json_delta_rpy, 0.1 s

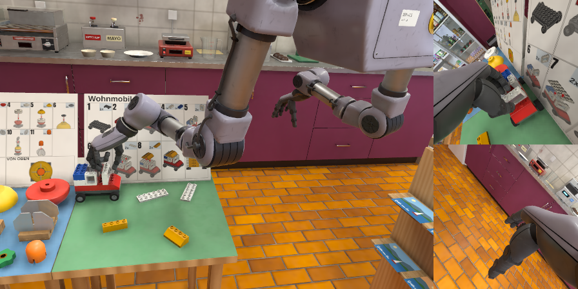R 491 -317 148, 0 0 -100, 100 0 0, 96, tips 15 -12 123, 26 105 124, 5 106 125, -16 106 122, -40 102 103. L 481 407 100, 1 5 -100, -40 -92 -5, 28, tips 15 -26 125, 22 -68 126, 5 -68 125, -11 -40 65, -27 -38 59. Base. Camera -393 585 597, 76 -49 -43, -52 -85 7

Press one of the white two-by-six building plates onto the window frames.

{"left": {"position": {"x": -1.1, "y": -1.9, "z": 6.0}, "rotation": {"roll": 0.2, "pitch": -0.1, "yaw": -0.8}, "ring": {"ring_x": 0.1, "ring_y": 0.0, "ring_z": 0.9}}}
